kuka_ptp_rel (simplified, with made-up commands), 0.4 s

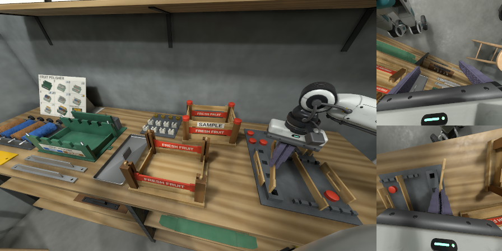R joints 111 94 -103 125 -88 98 -100, 312 -421 142, 0 -2 -100, 76 65 -1, 5. L joints 148 68 -125 104 114 -104 33, 381 381 297, 0 0 -100, 0 100 0, 128. Torso joints 344. Base. Camera 152 -29 527, 75 -27 -60, -34 -94 0

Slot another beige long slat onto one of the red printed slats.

R: PTP_REL {A1 1.08, A2 -15.88, A3 5.21, A4 2.14, A5 8.59, A6 0.88, A7 33.14}
R: GRIP(0.0)
